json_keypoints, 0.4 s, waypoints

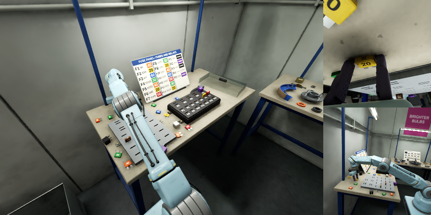R 699 -102 12, -29 6 -95, -23 -97 1, 38. Base. Head -38 38. Camera 8 131 562, 61 -49 -62, -62 -78 0
{"arm": {"points": [733.6, -109.4, 126.1, 705.5, -73.7, 11.3, 692.0, -130.0, 11.7]}, "base": [0.0, 0.0, 0.000], "head": [-0.670, 0.670]}

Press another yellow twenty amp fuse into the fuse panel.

{"arm": {"points": [733.7, -109.2, 125.4, 701.2, -91.9, 10.8, 696.5, -111.4, 10.9]}, "base": [0.0, 0.0, 0.001], "head": [-0.666, 0.671]}
